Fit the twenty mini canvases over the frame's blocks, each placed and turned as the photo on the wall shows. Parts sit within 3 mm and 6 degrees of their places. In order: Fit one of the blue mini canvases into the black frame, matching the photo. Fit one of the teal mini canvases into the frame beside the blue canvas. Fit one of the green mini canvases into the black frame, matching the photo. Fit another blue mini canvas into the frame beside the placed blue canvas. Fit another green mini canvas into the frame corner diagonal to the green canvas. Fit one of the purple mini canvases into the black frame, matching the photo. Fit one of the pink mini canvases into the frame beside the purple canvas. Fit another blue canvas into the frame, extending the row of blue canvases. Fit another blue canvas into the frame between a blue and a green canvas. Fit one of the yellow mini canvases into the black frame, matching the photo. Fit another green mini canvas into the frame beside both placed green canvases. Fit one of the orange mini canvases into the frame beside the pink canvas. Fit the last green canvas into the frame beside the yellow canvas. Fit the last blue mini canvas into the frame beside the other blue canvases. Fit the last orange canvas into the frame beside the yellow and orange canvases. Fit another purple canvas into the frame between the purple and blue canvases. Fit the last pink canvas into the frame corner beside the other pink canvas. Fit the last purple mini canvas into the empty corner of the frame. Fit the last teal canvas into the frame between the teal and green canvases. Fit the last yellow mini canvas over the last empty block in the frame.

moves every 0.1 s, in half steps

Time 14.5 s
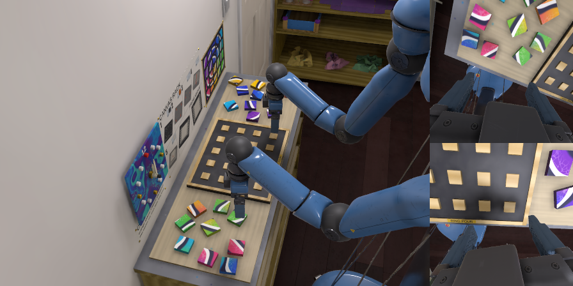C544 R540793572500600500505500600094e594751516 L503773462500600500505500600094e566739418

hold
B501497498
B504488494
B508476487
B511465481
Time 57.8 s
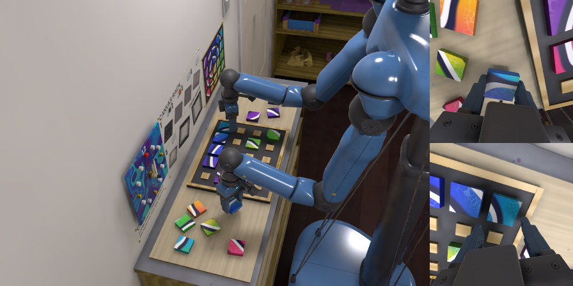C544 R499811594499600500480500598068e576765575 L497811491500600499577501564050e570774468

R546500605500470498500 L508500620502542500500
R546498605500470500500 L508500620502542500500
R546500605502470500500 L508500620500542498500
R546500605502470500500 L508498620500542498500
R546500605500470500500 L508498620502542500500
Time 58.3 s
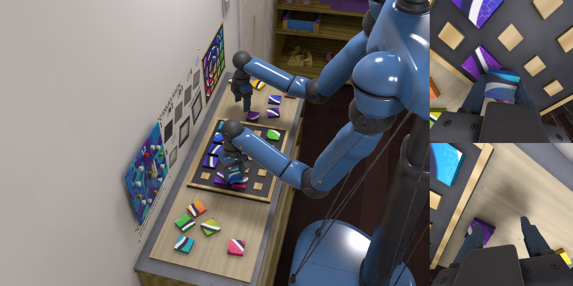C544 R512811623499600500453500589068e581766586 L499811524500600499596500529050e563771479

R546500605500470498500 L508500620502542500500
R546498605502470498500 L508500618502542500500
R546498605502470500500 L508498618502542500500
R544498603502470500500 L507498616502542500500
R539500590502474500500 L505498603502538500500
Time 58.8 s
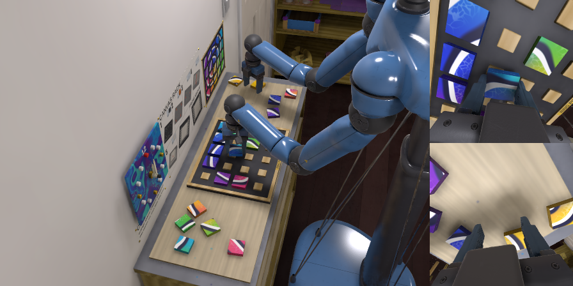C544 R523811649500600500432500574068e583762598 L502811553500600499600500493050e555763497

R532500574500480500500 L505498585502530500500
R522498552500486500500 L504500558502520500500
R514496531502490500500 L501498535500512500500
R506498511 L499498514500506500500
R502498500
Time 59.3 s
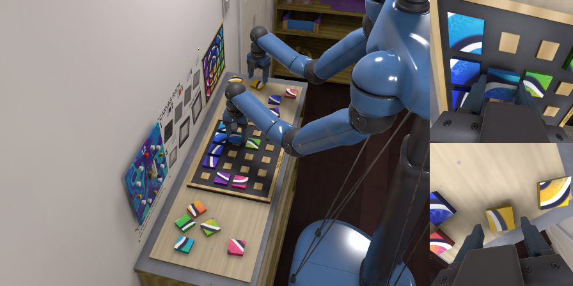C544 R530811665499600500422500562068e583759605 L503811571500600499596500471050e552756508

hold
L500500500
R500502500
R500514500 L500510500
R500528500 L500520500
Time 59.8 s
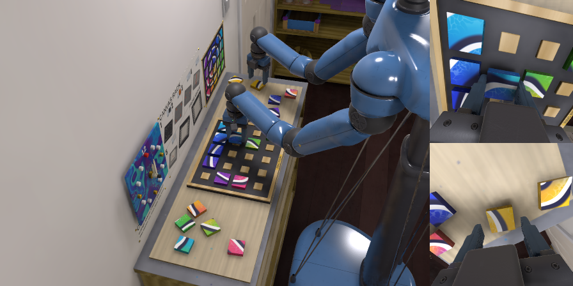C544 R530812665499600500422500563068e583759605 L503812571500600500596500471050e552756507

R500534500 L500522500
R500532500 L500520500
R500524500 L500516500
R500514500500500500479 L500510500500500500510
R500506500 L500504500500500500506
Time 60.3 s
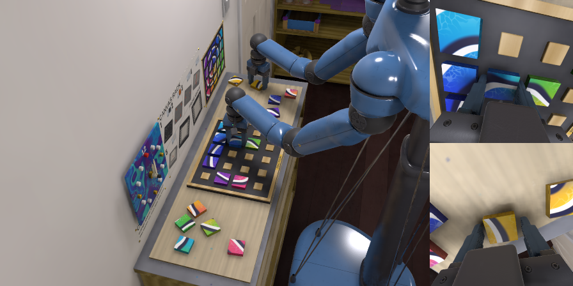C544 R530820665500600500422500563068e583759605 L503817571500600500596500471050e552756508

hold
hold
hold
hold
R500498498500500500494 L502496498
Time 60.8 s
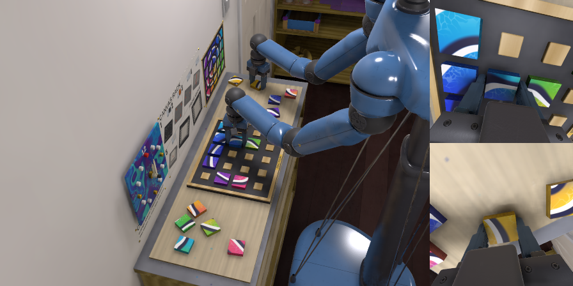C544 R530820665500600500422500563051e583759605 L503817571500600500596500471056e552756508

R500488498 L502490498
R500478500 L500482500
R500474500 L500476500
R501470496500504500500 L499474496
R501472474500518500500 L490482478502494500500
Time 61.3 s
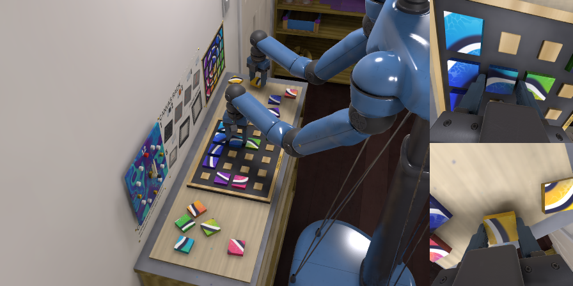C544 R530815665500600500422500563051e583759605 L503813571500600500596500471056e552756507

R502476443500536500500 L479488455502486500500
R501484406498560500500 L464494425502478502500
R500492380498578500500 L454496405504472503500
R500498369500584498500 L450498398504468503500
R502498370500586500500 L450498398504468501500
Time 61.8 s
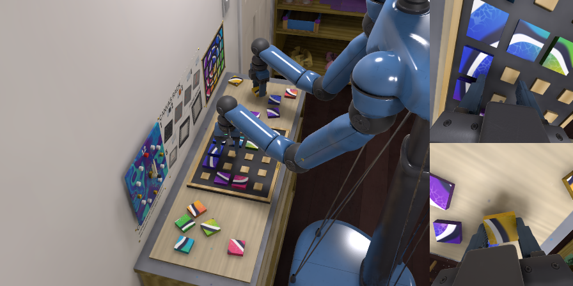C544 R530811642500600501463499593051e590768588 L494811553498600502599502490056e552763495

R502500370498586500500 L450500398504468501500
R502502372496586499500 L449500400504468503500
R500502371498586502500 L449500400504470503500
R500502369498586502500 L450500398504470503500
R500500371498584500500 L451500400504470501500
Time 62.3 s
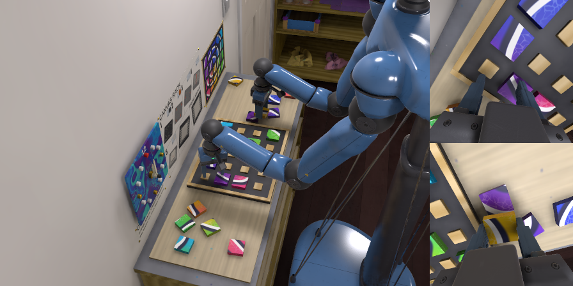C544 R530811607500600501543500590051e601774573 L480810525495600506598503520056e551766481

R502500374498582500500 L453500402504470501500
R501502376498582500500 L452500404504470501500
R501502378498582500500 L452498404504470501500
R499500377498582500500 L452498404504470501500
R499500375498582502500 L453500402504470501500
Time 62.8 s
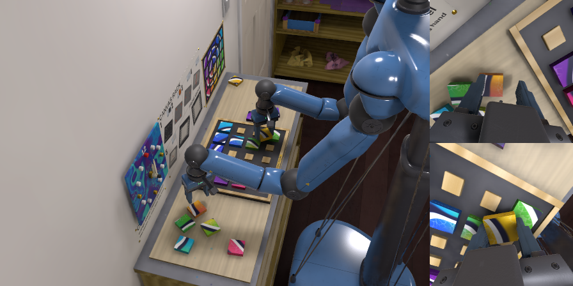C544 R530811570500600501596499527051e607775566 L465810495493599509587502550056e546766472

R499502385500576502500 L457500411504474501500
R500502400498564500500 L463498423504476501500
R499500426498548500500 L473498443502482500500
R499500453498532500500 L483500466500490500500
R499500477498518500500 L491498484500494500500
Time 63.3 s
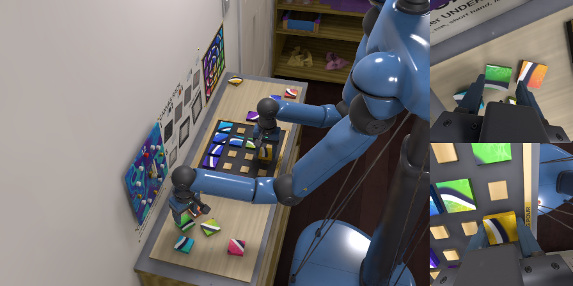C544 R531811546500600500596500474051e605775562 L456811477491599510576500565056e540763465

R500500492 L497498495
hold
hold
R500510500 L500514500
R500522500 L500530500
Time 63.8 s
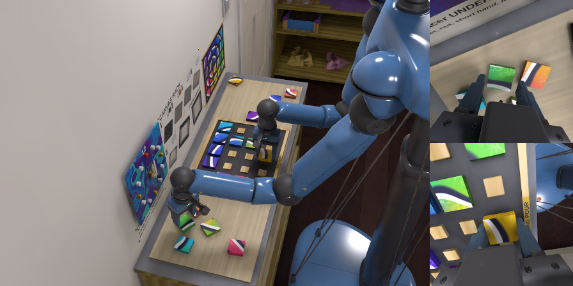C544 R530811545500600500596500471051e605775562 L455811476491599510575500566056e540763465

R500524500 L500536500
R500522500 L500532500
R500516500500498502500 L500524500
R500510500500498502510 L502514500500500500490
R500504500500500500506 L500504500
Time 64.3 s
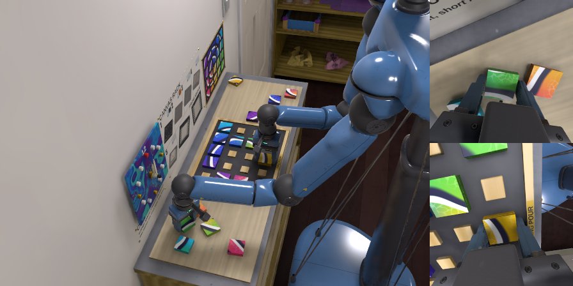C544 R530817545500600500596500472051e607775562 L455819476491599510575500566056e540763465

hold
hold
L500500500
hold
R502498500 L502498500500500500494
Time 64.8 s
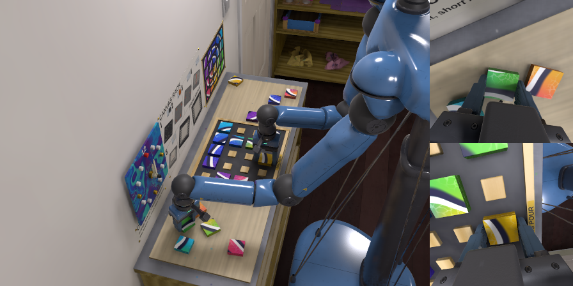C544 R530817545500600500596500471057e606775562 L455819476491599510575500566051e540763465

R502490500 L502490500
R500482500 L500480500
R500476500 L500474500
R502474502500500500511 L502470502
R508480520 L514470521500506500500
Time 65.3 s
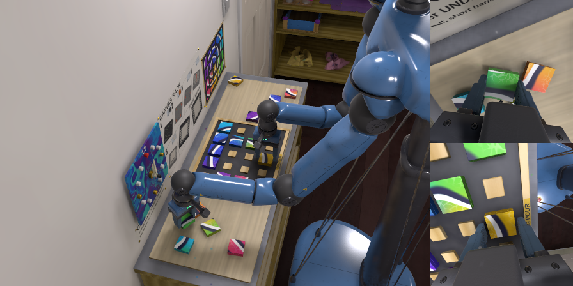C544 R531812546500600500596500472057e606775562 L456813477491599510575500566050e540763465

R515490544 L529476547500514500500
R524494570 L546484575500520500500
R532496590 L560492594500526500500
R535498599 L566496604500528500500
R535500599502502500500 L566500604500528500500
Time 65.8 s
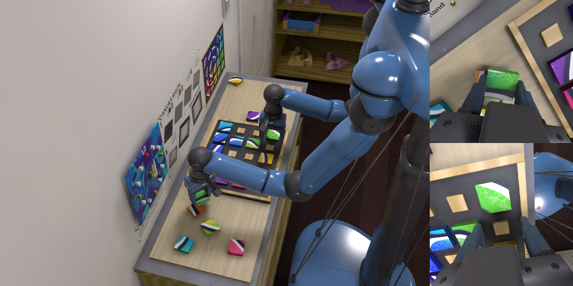C544 R537811565500600499596500471068e614776565 L469810497493599511586501550050e549767471

R533500597 L567500602500528498500
R533500597 L565500601502528498500
R533500599 L565500601502528500500
R535500599 L567500602502528500500
R535500599 L566500604500528498500
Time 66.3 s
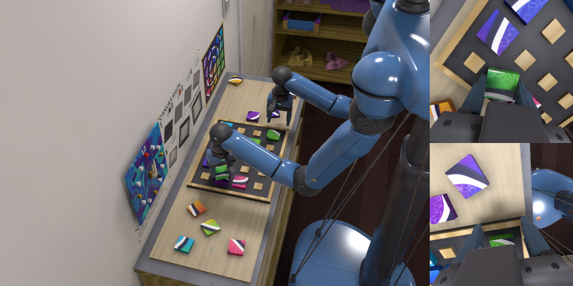C544 R548811594500600499596500471068e618776565 L489810528496599513597501523050e557770479

R535500599 L565500603500528498500
R534502601 L565500601500528500500
R533500599 L565500601502528500500
R533500599 L565498601502528498500
R533500599 L565498601500528498500
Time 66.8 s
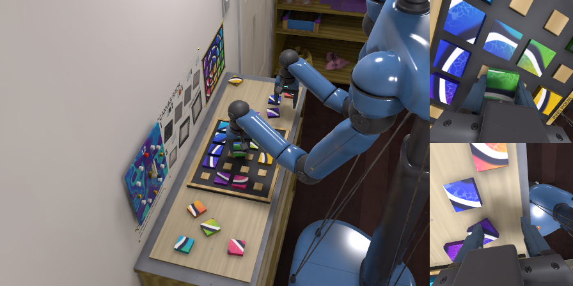C544 R556811618500600499596500471068e614776569 L505810553500599514600500499050e560768489

R532500601 L565500601500528500500
R533500599502502500500 L563500601502528500500
R529498588 L557498589502524500500
R524498572 L547498571500520500500
R516498550 L531498547500514500500
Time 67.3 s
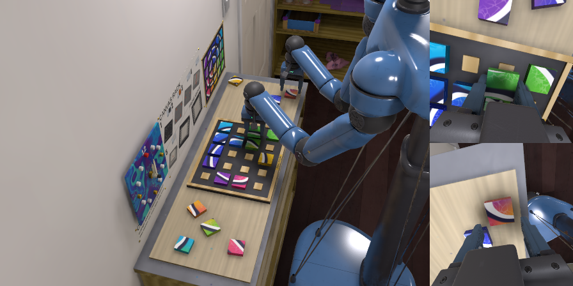C544 R565811644499600500595501470068e609774580 L523811580503599513596500474050e562762503

R508498528 L519498528502508498500
R503498513 L510498512
hold
L500500500
hold
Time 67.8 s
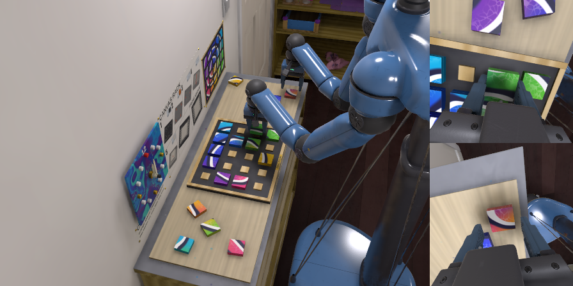C544 R566811647500600500595501470068e608774582 L524810582504599514596500471050e562761505

R500504500 L500502500
R500516498 L498510500
R500528498 L498520498
R500532498 L500522498
R500532500 L500520500
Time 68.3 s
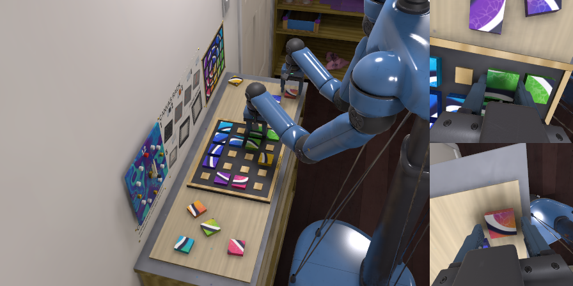C544 R566817647500600500595500470068e609774581 L524815582504599514596500472050e562761505

R500524500 L500514500
R500514500500500500479 L500510500500500500510
R500506500 L500506500500500500506
hold
hold
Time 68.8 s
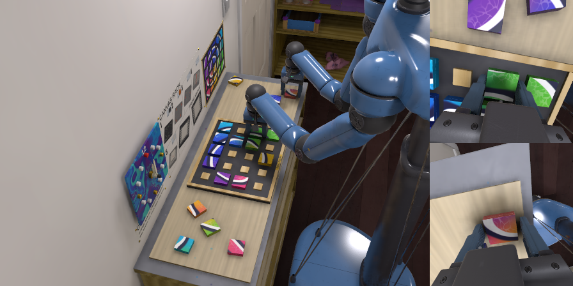C544 R566820647500600500595501470065e609774580 L524816582504599514596500472053e562761505

hold
hold
L500496500
R500490498500500500494 L500490498
R500480498 L500482498
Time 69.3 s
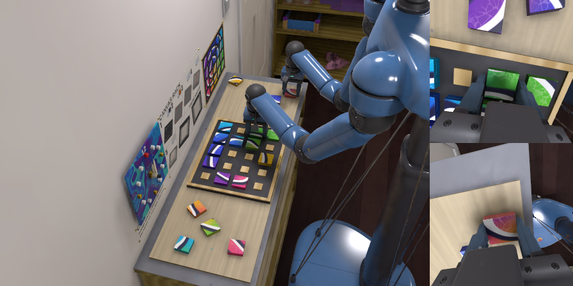C544 R566819646500600500595500470051e609774580 L524815582504599514596500472056e562761505

R500472500 L500476500
R498470498 L498474498500500500511
R488472477500490500500 L492484478498496500500
R477476452500480500500 L481492451498490500500
R463484421500470498500 L469498422496484499500
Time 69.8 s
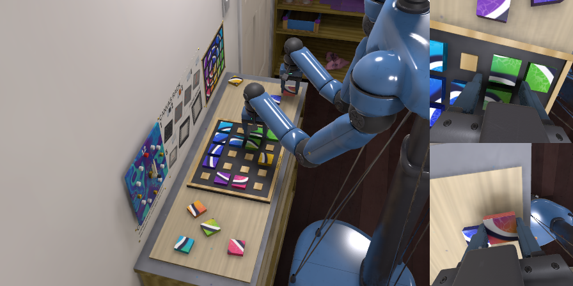C544 R563812640500600501598500480051e609775579 L521811575503599513597500476067e562763502

R450490398500460500500 L459498400496480499500
R445496389498456500500 L455500391496478499500
R447500389498456500500 L457500393494478499500
R447500391498456502500 L456500395494478499500
R446500393498456502500 L456500395494478499500
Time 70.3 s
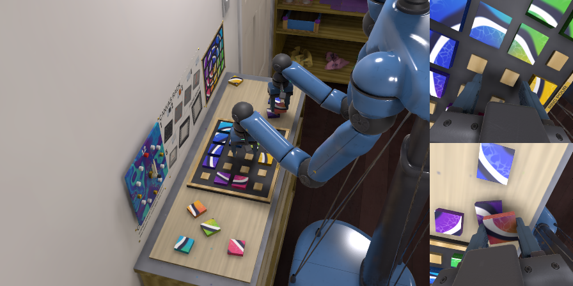C544 R548811610500600500598500521051e612776569 L509811546502600509600498497067e563769487

R445502393498456500500 L457500393494478499500
R445500391500456500500 L455500393496478499500
R445500389500456502500 L455500393496478499500
R443500388498456502500 L455500393494478501500
R443500390498456500500 L457500393494478501500
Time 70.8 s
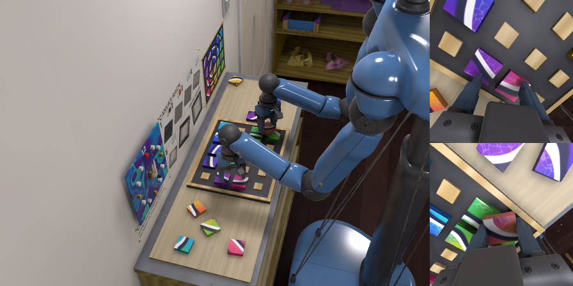C544 R533811580500600501581499559051e609776567 L496811516501600506598497518067e563772476

R445500393498456500500 L456500395496478501500
R445500391498456502500 L455500393494478501500
R445498391498456502500 L457500393494478499500
R443498390498456500500 L457500393496478501500
R445500393498458500500 L456500395496480501500
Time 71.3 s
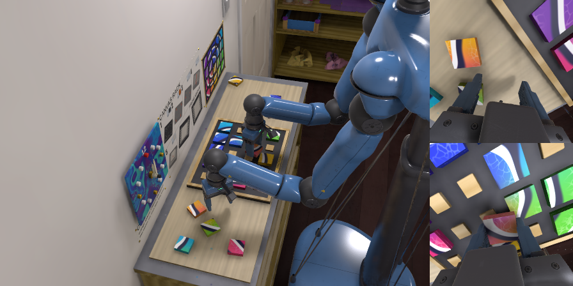C544 R519811553501600500553499585051e595773562 L485811490501600503593498537067e560772469

R452500404500462502500 L462500408496482501500
R461498421500468502500 L468498426496484501500
R472498445498478502500 L478498448496488501500
R482500468498486500500 L488498469
R491500486 L495498487
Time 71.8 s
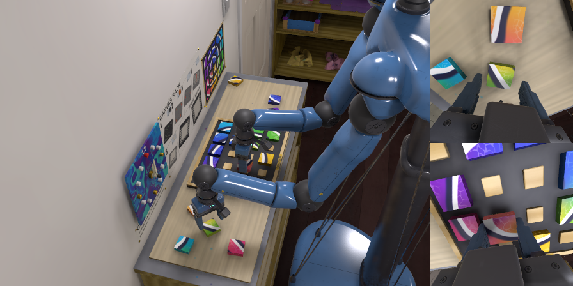C544 R510811534500600500529500596051e585769555 L478811471500600500588500548067e555770465

L498500498500498500500
hold
hold
R502510500 L500514500
R502520500 L500528500
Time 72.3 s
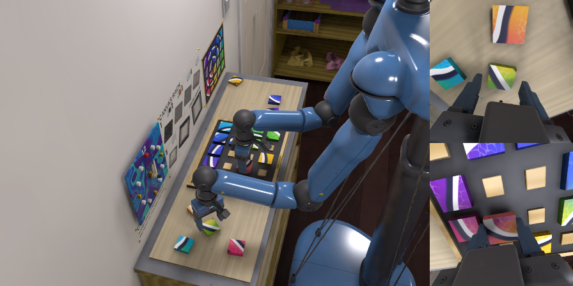C544 R509812534500600500529500596051e585769555 L477812471500600500587500549067e555770465

R500524500 L500534500
R500520500 L500532500
R500514500 L500524500
R500510500500500502510 L502514500500500502479
R500504500500500502506 L500506500
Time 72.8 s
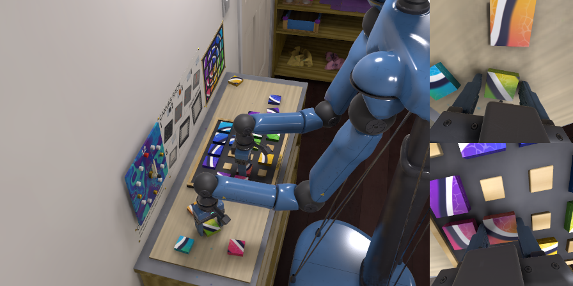C544 R509817534500600500529500596051e586769556 L478820471500600500587500549067e557771465

R502500500500500500500 L500500500500500500500
hold
hold
hold
R500498500
R500490500 L502490500500500500494
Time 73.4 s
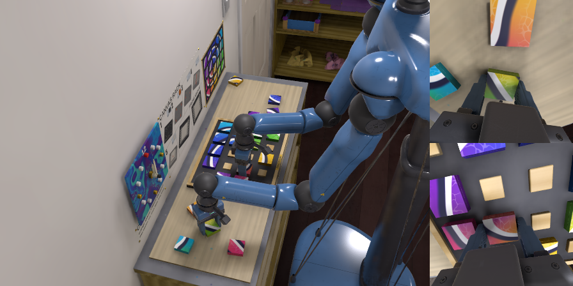C544 R509817534500600500529500596057e586769556 L477820471500600500587500549051e557771465

R500482500 L502480500
R500476500 L500472500
R503476505500500500511 L502470502500498500500
R509482524 L512472521500484500500
R519490549 L528476544500468500500
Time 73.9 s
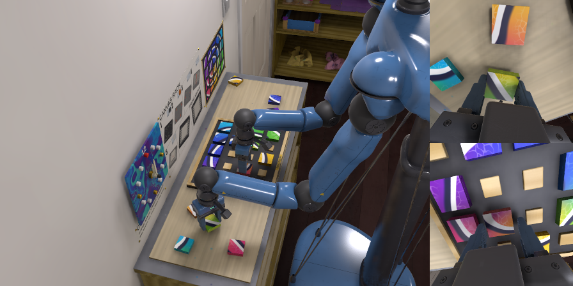C544 R510812534500600500529500596057e586770556 L478814472500600500586500551050e557771465

R529496579500498500500 L545484570500450500500
R536498603 L559492590500434498500
R540498612 L564496597500428498500
R542498613 L564500597500428500500
R541500610502498498500 L562500596500428500500
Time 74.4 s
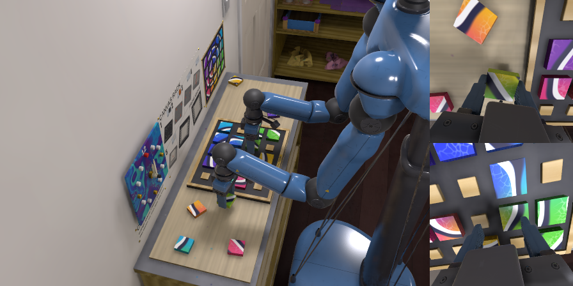C544 R520811563499600499528501596068e597774565 L494811496500600499540501591050e566773470

R539502610 L562500596502426498500
R540500612 L561500598502426498500
R540500612500498500500 L561502598502428500500
R540500614 L563500599500428500500
R540500614 L563500599500428498500
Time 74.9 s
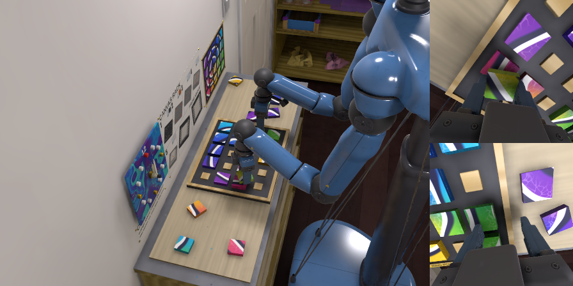C544 R531811593500600499526501596068e604775570 L511811523500600499473501596050e571774475

R540500612502498498500 L561500598502426498500
R540500612 L561500598502426500500
R540500614 L561500598502426500500
R538500612502498500500 L560500596502428500500
R533500599 L554500587502438498500
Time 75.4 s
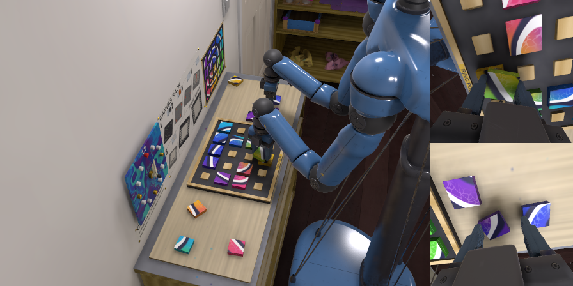C544 R542811624500600499525501597068e603774577 L528811549500600500417500556050e571772485

R526498581 L545500570500448498500
R519498557 L531500547500464500500
R511498535 L519498528502478500500
R505500515 L507498514502488500500
hold
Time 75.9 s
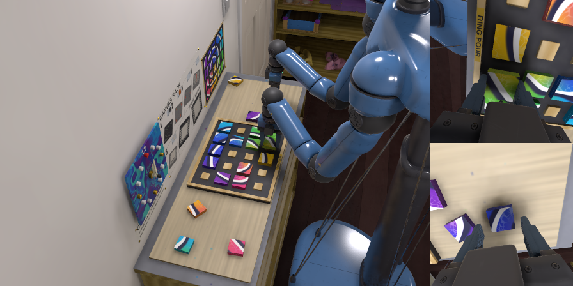C544 R547811637500600500525501597068e601773583 L536811561500600500404500529050e572770492

hold
hold
R500514500 L500512498
R500528500 L500522498
R500534498 L498524498
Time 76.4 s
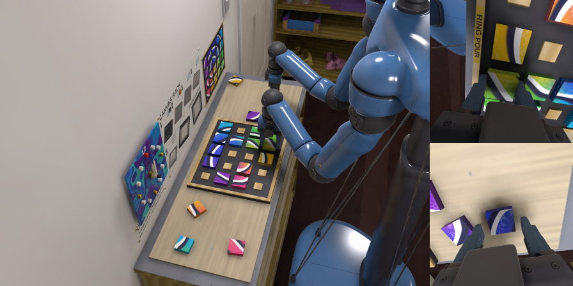C544 R547814637500600500525500597068e602773582 L536813561500600500404500529050e572770491

R500532498 L498520500
R500524500 L500514500
R500516500500500500479 L502510500500500500510
L500504500500500500506
L500502500
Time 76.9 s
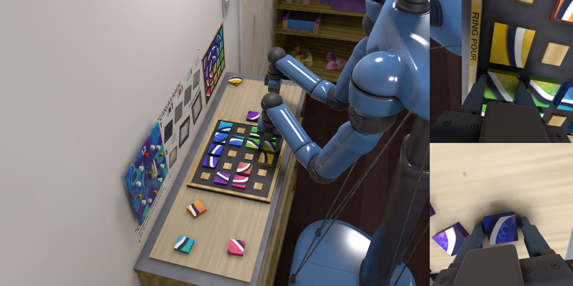C544 R547820637500600500525500597067e603773581 L535817561500600500404500529050e572770491

hold
hold
hold
L500498500
R500490498500500500494 L500490500
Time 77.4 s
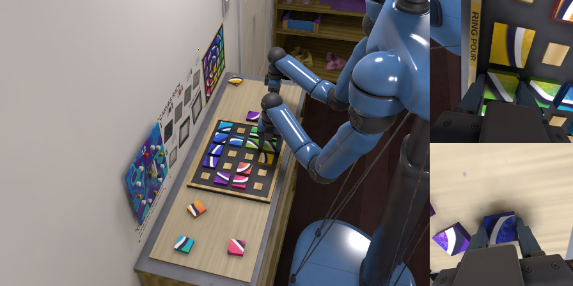C544 R547820637500600500525500597051e603773581 L535817561500600500404500529056e572770491

R502480500 L500482500
R500472500 L500476500
R496470497 L499474496500502500511
R488472477500512500500 L484480480500506500500
R475474454500526500500 L461490461500510500500
